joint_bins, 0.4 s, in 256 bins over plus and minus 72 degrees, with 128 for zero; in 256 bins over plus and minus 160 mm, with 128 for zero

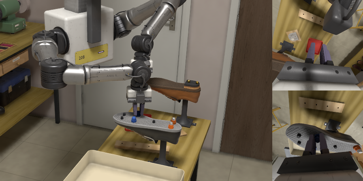R joints 92 34 -92 95 92 -89 -82, 553 -150 222, 0 0 -100, 61 79 0, 15. L joints 127 12 -123 114 106 -45 46, 442 -21 270, 18 -19 -96, -71 -70 0, 18. Torso joints 315. Base. Camera 1586 -1257 1004, -63 66 -42, 72 70 3

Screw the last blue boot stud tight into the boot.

128 128 128 128 128 128 213 0 127 129 129 128 128 127 128 49 127 128 128 128
